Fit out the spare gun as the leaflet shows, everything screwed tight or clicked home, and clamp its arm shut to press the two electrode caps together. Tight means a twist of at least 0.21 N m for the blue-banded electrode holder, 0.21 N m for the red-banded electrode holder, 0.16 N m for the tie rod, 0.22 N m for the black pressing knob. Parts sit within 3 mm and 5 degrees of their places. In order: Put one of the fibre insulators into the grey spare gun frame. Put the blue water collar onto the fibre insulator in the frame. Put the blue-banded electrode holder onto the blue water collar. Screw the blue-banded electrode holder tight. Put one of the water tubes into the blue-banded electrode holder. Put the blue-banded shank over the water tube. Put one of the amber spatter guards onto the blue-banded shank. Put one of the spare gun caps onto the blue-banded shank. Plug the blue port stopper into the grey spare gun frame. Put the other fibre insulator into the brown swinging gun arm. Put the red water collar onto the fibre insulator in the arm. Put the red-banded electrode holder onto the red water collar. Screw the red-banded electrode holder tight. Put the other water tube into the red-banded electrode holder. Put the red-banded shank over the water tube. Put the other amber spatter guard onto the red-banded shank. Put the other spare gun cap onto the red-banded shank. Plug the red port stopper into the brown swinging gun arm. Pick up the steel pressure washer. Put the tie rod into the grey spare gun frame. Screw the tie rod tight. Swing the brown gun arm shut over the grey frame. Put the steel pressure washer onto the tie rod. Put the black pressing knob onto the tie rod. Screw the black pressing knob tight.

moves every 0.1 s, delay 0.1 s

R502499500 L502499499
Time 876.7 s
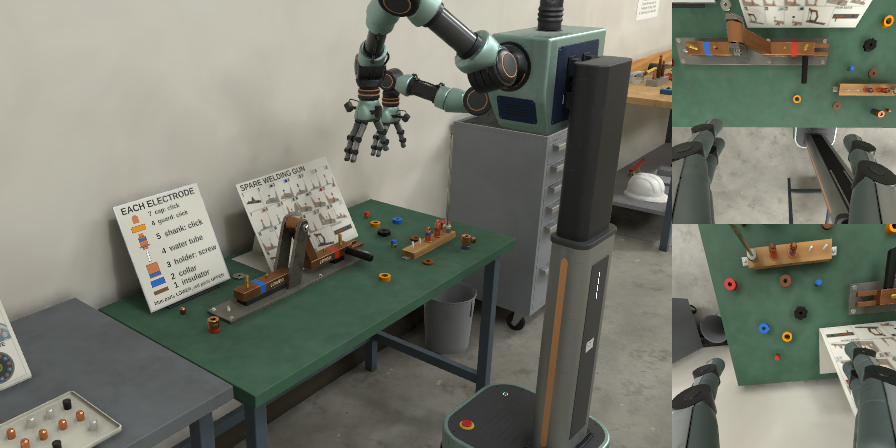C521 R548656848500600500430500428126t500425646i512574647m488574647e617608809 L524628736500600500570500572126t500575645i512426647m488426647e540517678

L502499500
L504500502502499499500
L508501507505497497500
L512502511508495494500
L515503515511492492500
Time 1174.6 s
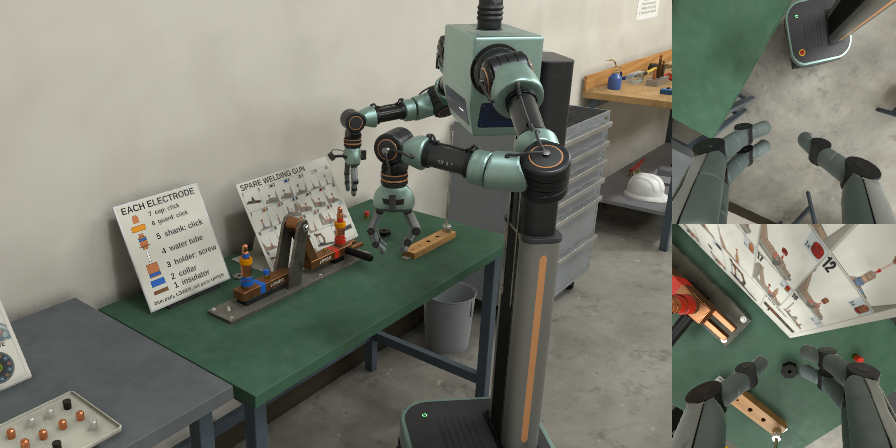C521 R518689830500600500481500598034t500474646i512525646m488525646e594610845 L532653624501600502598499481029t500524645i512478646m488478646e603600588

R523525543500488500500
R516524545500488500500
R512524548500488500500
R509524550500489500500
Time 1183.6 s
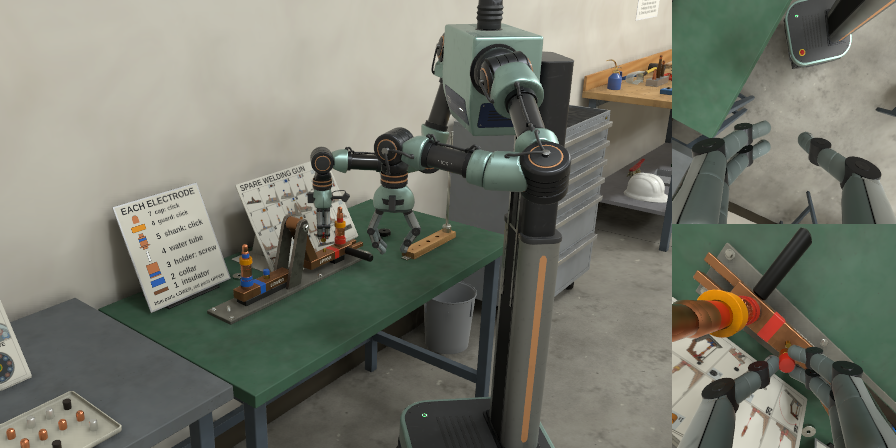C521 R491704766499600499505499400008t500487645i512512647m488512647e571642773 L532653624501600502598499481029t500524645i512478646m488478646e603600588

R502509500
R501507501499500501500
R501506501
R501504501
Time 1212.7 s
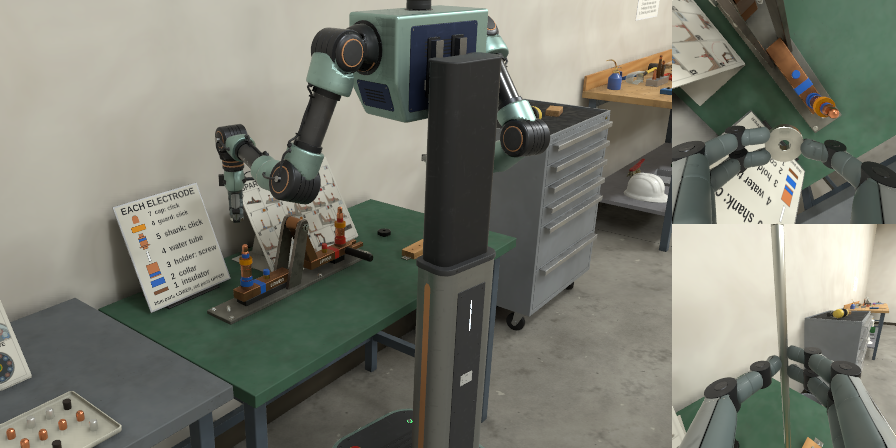C521 R579652808499504600600500501004t500489645i512510646m488510646e622609695 L430673714500600500517500401028t500525630i512479630m488480630e478626649

B478513561
B476513567
B475513571
B473514576
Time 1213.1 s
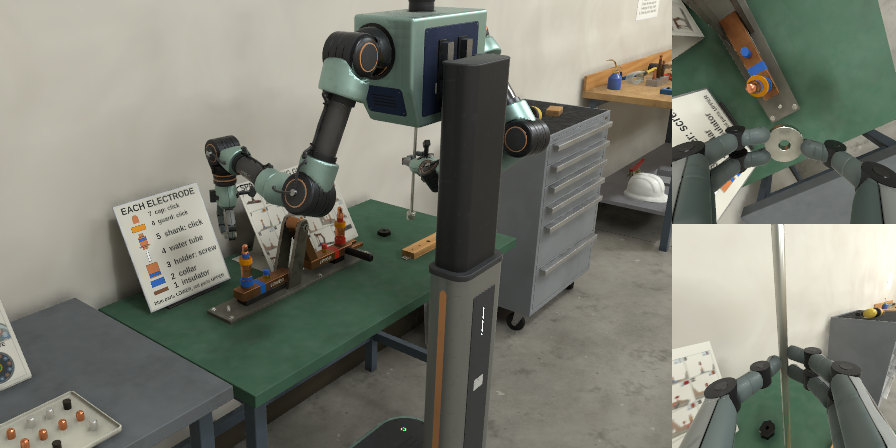C521 R559652798481504598598500519004t500489645i512510646m488510646e622609696 L430673679501600500535500406028t500525630i512479630m488480630e491626623

B471515579
B470516582
B470516584
L501499499500500501500 B470516584
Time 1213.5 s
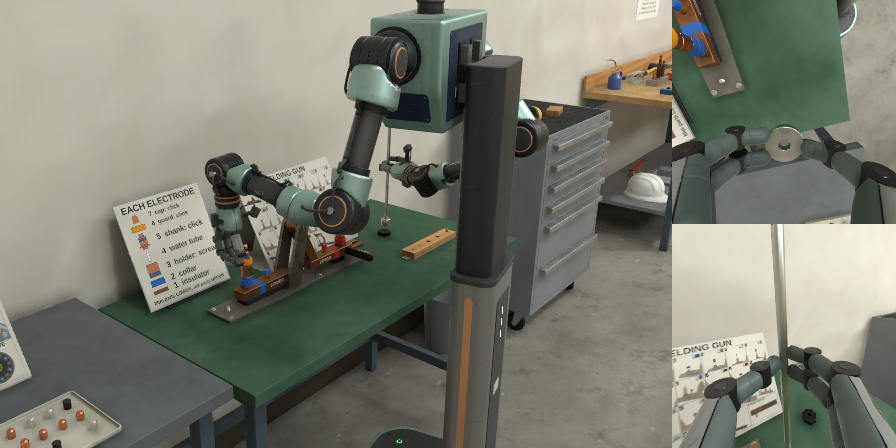C521 R537652782458504591591500542004t500489645i512510646m488510646e623609697 L440673635501600500556500417028t500525630i512479630m488480630e512626595

B469517586
B468517587
B470516584
L502498501 B470515583
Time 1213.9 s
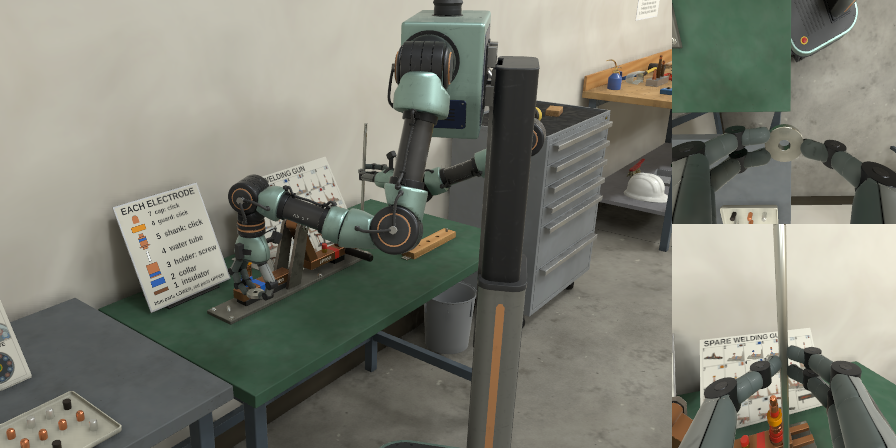C521 R519652759437504577577500563004t500489645i512510646m488510646e623610699 L461673593500600500575500434028t500525630i512479630m488480630e542626572

B472515578
B472515577
B475514571
B476513567
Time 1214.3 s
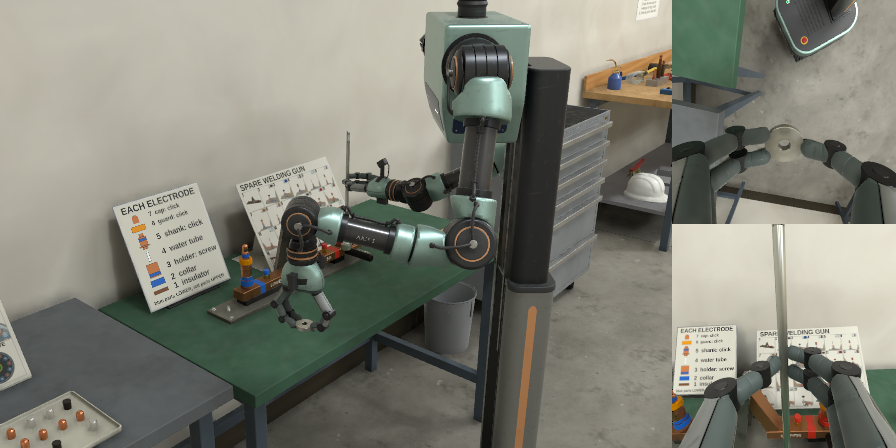C521 R508652734421504561561500579004t500489645i512510646m488510646e623610700 L490673560500600500588500453028t500525630i512479630m488480630e573626558

B478512560
B480511555
B483509549
B486508541
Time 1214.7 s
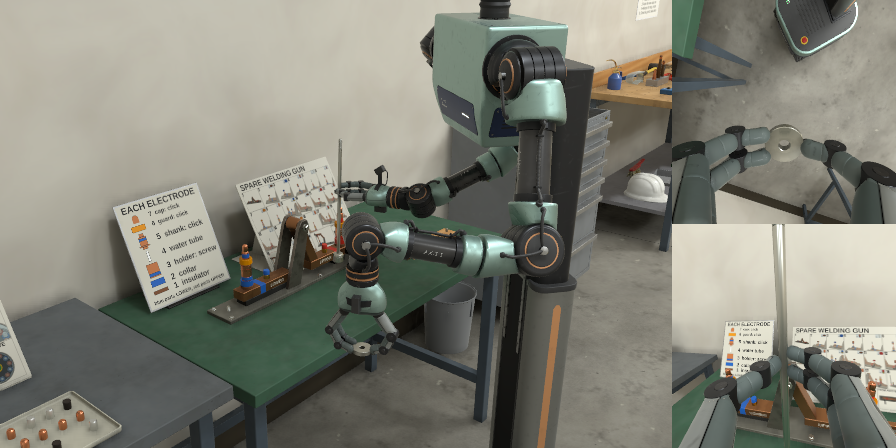C521 R504652715411504546546500589004t500489645i512510646m488510646e623610701 L517673539500600500595500469028t500525630i512479630m488480630e597626553

B488507534
B491506527
R500499501 B494504518
L500499501 B497502510
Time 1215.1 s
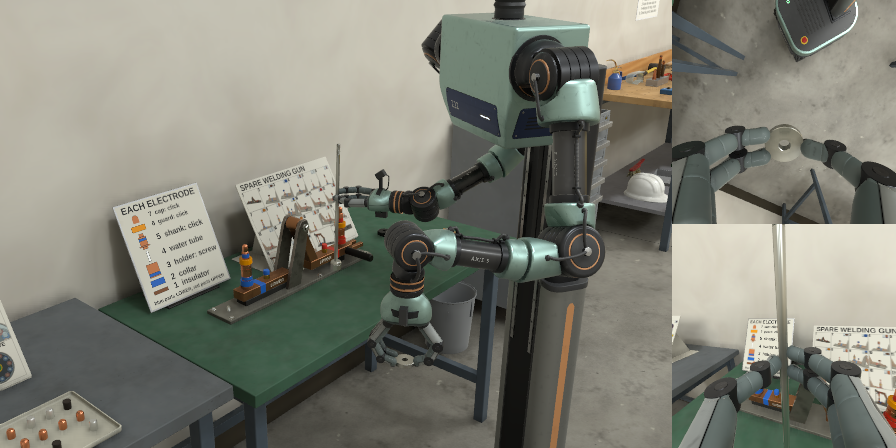C521 R503652704407504537537500593004t500489645i512510646m488510646e623609701 L532673531500600500598500478028t500525630i512479630m488480630e609626551

hold
hold
hold
hold
